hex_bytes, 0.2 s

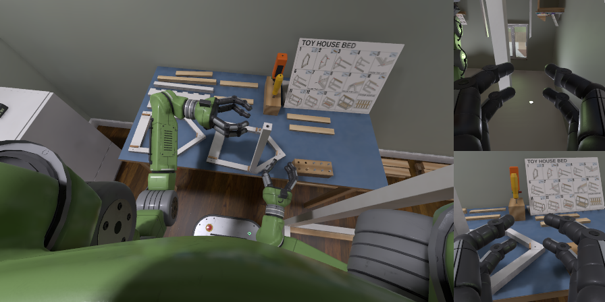R 196 619 240, 24 -1 97, 97 1 -24, 36, tips 18 -26 146, 18 26 146, -18 26 146, -18 -26 147. L 54 445 323, 98 1 -21, 21 -2 98, 38, tips 18 26 146, 18 -27 146, -18 -27 146, -18 27 147. Base. Camera 736, 0 90 44, 100 0 0

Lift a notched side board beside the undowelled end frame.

8068037F3800800800B6E80080080080080080080080080080080080082581C7C380182D800B3780080D800800800800800800800800800800800800800
